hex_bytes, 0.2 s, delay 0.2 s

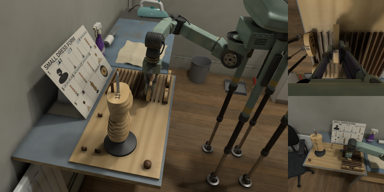R 61 680 864, -1 100 -3, -98 0 19, 15. Base. Camera 756, 3 65 76, 100 -4 0

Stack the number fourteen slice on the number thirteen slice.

807801728800800800FFF800800800
